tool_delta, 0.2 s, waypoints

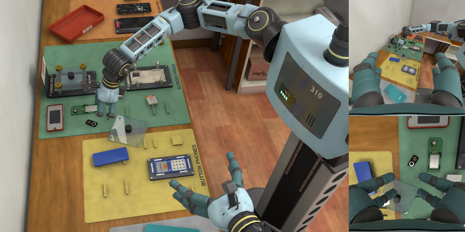R -199 1001 855, -29 95 -6, -17 1 98, 39, tips 19 -28 112, 19 28 112, -19 28 112, -19 -28 112. L 97 681 412, -41 28 87, 88 -13 46, 112, tips 19 66 131, 19 -66 131, -19 -66 131, -19 66 131. Base. Camera 1087, 4 76 64, 100 -5 0

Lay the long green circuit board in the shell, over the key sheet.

R535548513499499500501t500500500i500500500m500500500r500500500 L500500500500500500500 B500500500
